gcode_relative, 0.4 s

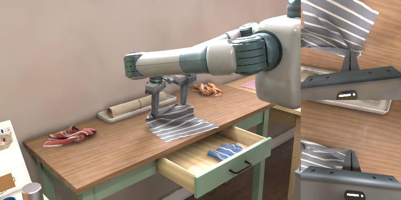R 702 -85 942, 11 0 -99, 0 -100 0, 2. L 704 114 943, 11 0 -99, -33 94 -4, 2. Base. Camera -589 1182 1622, 73 -59 -34, -64 -77 -4

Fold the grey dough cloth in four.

T1 G91 G1 X57.3 Y-1.3 Z-32.2 A0.2 B-2.9 C-0.2 S2.7
T2 G91 G1 X57.5 Y-0.9 Z-32.8 A0.0 B-2.8 C0.4 S2.9
